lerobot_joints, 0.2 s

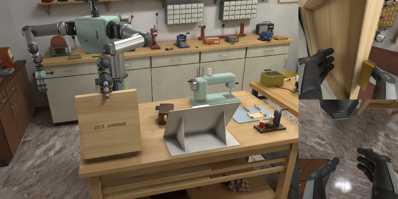R joints 90 61 -109 120 -73 -10 103, 418 -300 959, 1 0 -100, 72 70 1, 45, tips 0 -32 145, 23 31 147, 0 30 147, -23 30 146. L joints 87 63 -88 85 -54 -44 -44, 720 550 1133, 63 48 -61, 47 39 79, 72, tips 0 46 145, 23 -44 146, 0 -44 146, -23 -45 146. Torso joints 847. Base. Camera 1675 1316 1675, -80 -44 -41, -46 89 -4
{"right_j1.pos": 90.0, "right_j2.pos": 61.3, "right_j3.pos": -108.5, "right_j4.pos": 120.3, "right_j5.pos": -73.4, "right_j6.pos": -9.6, "right_j7.pos": 103.3, "right_grip.pos": 35, "right_thumb_x.pos": 0.0, "right_thumb_y.pos": -32.2, "right_thumb_z.pos": 145.1, "right_index_x.pos": 23.0, "right_index_y.pos": 30.7, "right_index_z.pos": 146.7, "right_middle_x.pos": 0.0, "right_middle_y.pos": 30.3, "right_middle_z.pos": 146.7, "right_ring_x.pos": -23.0, "right_ring_y.pos": 30.2, "right_ring_z.pos": 146.5, "left_j1.pos": 86.5, "left_j2.pos": 62.6, "left_j3.pos": -88.4, "left_j4.pos": 84.6, "left_j5.pos": -54.2, "left_j6.pos": -44.3, "left_j7.pos": -43.6, "left_grip.pos": 57, "left_thumb_x.pos": 0.0, "left_thumb_y.pos": 45.6, "left_thumb_z.pos": 145.0, "left_index_x.pos": 23.0, "left_index_y.pos": -43.9, "left_index_z.pos": 146.4, "left_middle_x.pos": 0.0, "left_middle_y.pos": -44.2, "left_middle_z.pos": 146.4, "left_ring_x.pos": -23.0, "left_ring_y.pos": -44.5, "left_ring_z.pos": 146.4, "t1.pos": 847.4, "forward.pos": 0.0, "left.pos": 0.0, "turn_left.pos": 0.0}

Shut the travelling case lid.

{"right_j1.pos": 90.0, "right_j2.pos": 61.3, "right_j3.pos": -108.6, "right_j4.pos": 120.2, "right_j5.pos": -73.4, "right_j6.pos": -9.7, "right_j7.pos": 103.3, "right_grip.pos": 35, "right_thumb_x.pos": 0.0, "right_thumb_y.pos": -32.5, "right_thumb_z.pos": 145.0, "right_index_x.pos": 23.0, "right_index_y.pos": 30.7, "right_index_z.pos": 146.6, "right_middle_x.pos": 0.0, "right_middle_y.pos": 30.3, "right_middle_z.pos": 146.6, "right_ring_x.pos": -23.0, "right_ring_y.pos": 30.2, "right_ring_z.pos": 146.4, "left_j1.pos": 88.2, "left_j2.pos": 62.5, "left_j3.pos": -84.2, "left_j4.pos": 88.3, "left_j5.pos": -70.2, "left_j6.pos": -39.9, "left_j7.pos": -33.8, "left_grip.pos": 54, "left_thumb_x.pos": 0.0, "left_thumb_y.pos": 41.7, "left_thumb_z.pos": 144.9, "left_index_x.pos": 23.0, "left_index_y.pos": -41.9, "left_index_z.pos": 146.4, "left_middle_x.pos": 0.0, "left_middle_y.pos": -42.3, "left_middle_z.pos": 146.4, "left_ring_x.pos": -23.0, "left_ring_y.pos": -42.1, "left_ring_z.pos": 146.4, "t1.pos": 847.6, "forward.pos": 0.0, "left.pos": -0.1, "turn_left.pos": 0.0}
